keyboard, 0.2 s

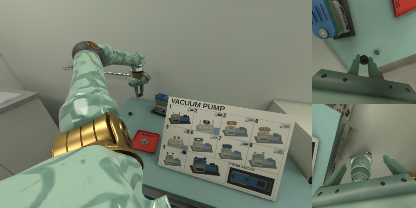R 399 331 -91, 0 100 0, 39 0 -92, 110. L -106 361 662, -1 100 1, -81 0 -58, 23. Base. Head 67 33. Camera 1354, 0 55 84, 100 0 0

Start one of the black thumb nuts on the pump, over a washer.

L> d51 r25 s4 q9 x6
